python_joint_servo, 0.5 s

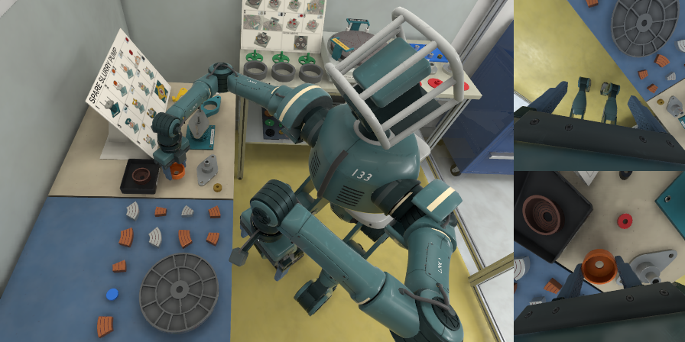R joints 62 76 -60 108 -95 95 -78, 405 -397 53, 0 0 -100, -95 -31 0, 56. L joints 111 23 -83 95 -69 103 -104, 413 56 247, 0 0 -100, 0 -100 0, 110. Torso joints 298. Base. Camera 627 235 889, -42 -45 -79, -79 61 8
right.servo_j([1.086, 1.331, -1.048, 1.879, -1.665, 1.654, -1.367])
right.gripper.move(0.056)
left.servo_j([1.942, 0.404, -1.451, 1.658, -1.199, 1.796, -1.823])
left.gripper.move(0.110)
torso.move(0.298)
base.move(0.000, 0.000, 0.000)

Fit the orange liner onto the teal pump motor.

right.servo_j([1.204, 1.622, -0.899, 1.959, -1.436, 1.850, -1.520])
right.gripper.move(0.046)
